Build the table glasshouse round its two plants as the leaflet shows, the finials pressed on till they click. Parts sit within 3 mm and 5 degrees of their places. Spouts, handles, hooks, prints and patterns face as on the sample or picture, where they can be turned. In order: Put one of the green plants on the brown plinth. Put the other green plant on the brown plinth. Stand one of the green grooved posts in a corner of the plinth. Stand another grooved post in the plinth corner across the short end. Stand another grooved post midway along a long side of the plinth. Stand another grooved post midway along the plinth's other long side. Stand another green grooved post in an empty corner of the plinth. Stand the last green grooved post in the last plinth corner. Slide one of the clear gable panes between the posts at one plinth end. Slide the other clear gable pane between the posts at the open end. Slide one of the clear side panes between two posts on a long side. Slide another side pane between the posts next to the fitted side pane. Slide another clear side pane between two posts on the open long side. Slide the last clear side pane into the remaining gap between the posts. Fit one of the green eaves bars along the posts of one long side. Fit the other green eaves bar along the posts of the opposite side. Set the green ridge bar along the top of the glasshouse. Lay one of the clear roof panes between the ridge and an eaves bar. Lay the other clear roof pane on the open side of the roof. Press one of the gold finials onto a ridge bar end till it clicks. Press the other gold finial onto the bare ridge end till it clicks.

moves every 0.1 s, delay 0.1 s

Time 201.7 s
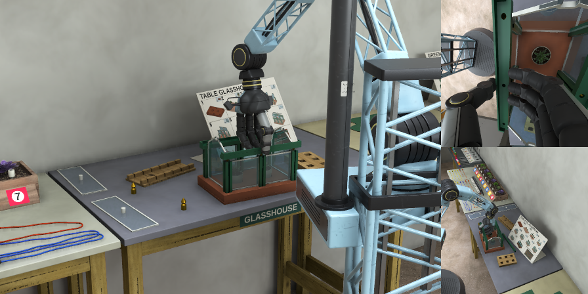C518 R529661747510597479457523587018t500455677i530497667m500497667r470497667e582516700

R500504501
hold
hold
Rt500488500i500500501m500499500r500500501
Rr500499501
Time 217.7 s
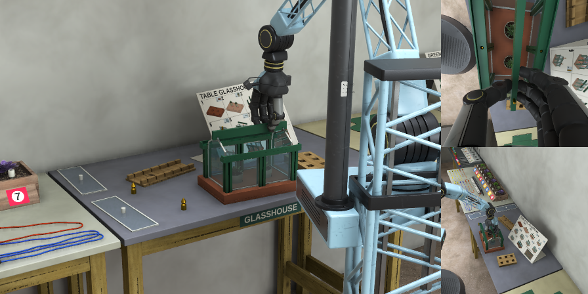C518 R538648765495599509456489589005t500485675i530514678m500513678r470513677e593506685

R501502498
R501501499
R501502500
R500503501
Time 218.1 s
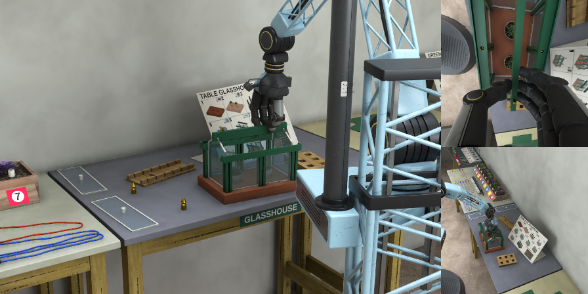C518 R539648765494599510456489589005t500485675i530514678m500513678r470513677e593506684

R499505501
R499505500
R500504500
hold
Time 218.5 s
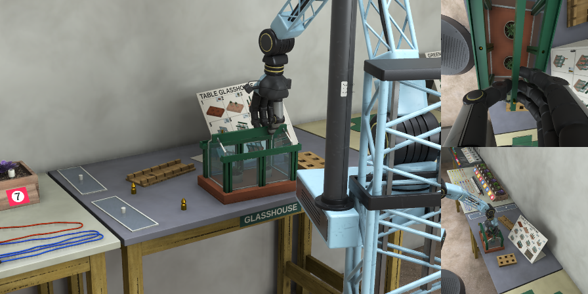C518 R538650765494599510456489589005t500485675i530514678m500513678r470513677e593507686

hold
Rt500525488i500486494m500484494r500487495
Rt500509496i500495498m500495498r500495498
Rt500499500i500501500m500501500r500501500
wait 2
Rt500499500i500501500m500501500r500501500
Rt500497500i500503500m500503500r500503500
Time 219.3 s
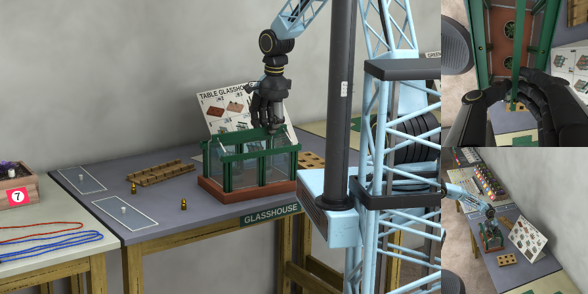C518 R538650765494599510456489589009t500483676i530516678m500515679r470515678e593507686

Rt500493500i500507500m500508500r500507500
Rt500489500i500509500m500510499r500510500
Rt500488500i500511500m500511499r500512500
Rt500492500i500507500r500508500
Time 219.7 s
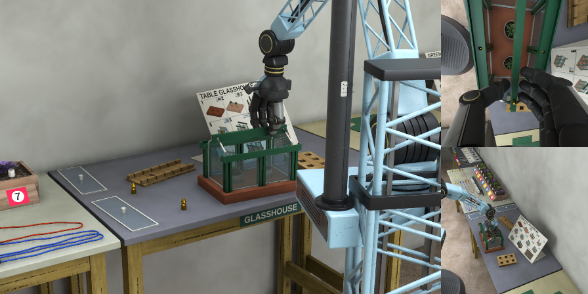C518 R539651765494599510456489589021t500477676i530522678m500522678r470521678e593507686

Rm500504500
hold
hold
R500499500
R500496500
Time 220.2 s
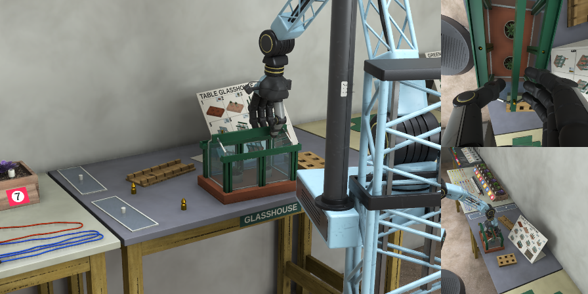C518 R539651765494599510456489589036t500469676i530529678m500529678r470529678e593507686

R500492500
R500487500
R500484500
R500487500
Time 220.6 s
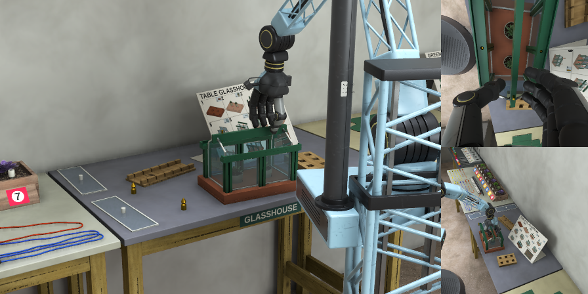C518 R539647765494599510456489589036t500469676i530529678m500529678r470529678e593506684

R500491500
hold
hold
hold
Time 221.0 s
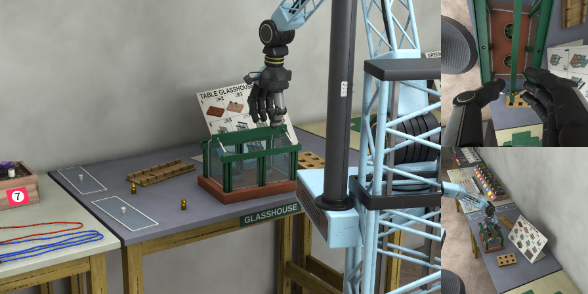C518 R538643765494599510456489589036t500469676i530529678m500529678r470529678e594505682

Rt500499500i500501500r500501501
Rt500491503i500514503m500509503r500515504
Rt500471507i500545503m500529506r500544504
Rt500452504i500576490m500548503r500575490
Rt500449497i500571482m500550497r500570482
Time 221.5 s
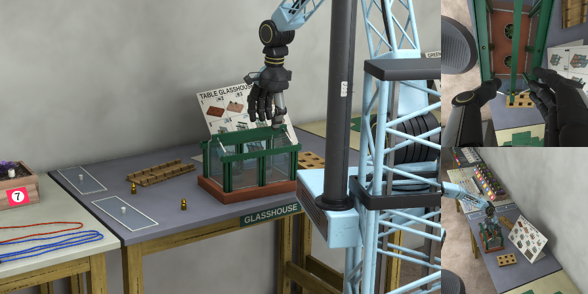C518 R538644765494599510456489589070t500454681i530557683m500547683r470557683e594505682

Rt500463494i500545481m500535494r500545481
Rt500478493i500521487r500518489
Rt500489496i500513490m500506498r500514489
Rt500495498i500509493
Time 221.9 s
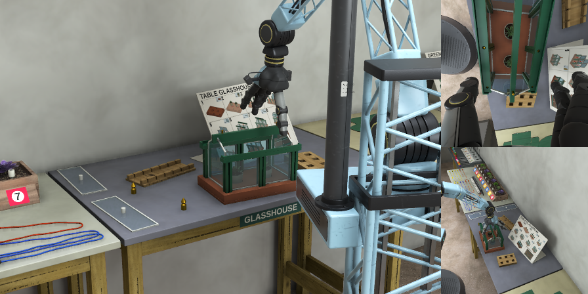C518 R538644765494599510456489589152t500410677i530617663m500590678r470616664e594505682

R500499500t500500499i500506495m500499500
R500494500t500505500m500495500
R499487499500499499500t500508500m500492500
R494478496500498499500t500510500m500490500
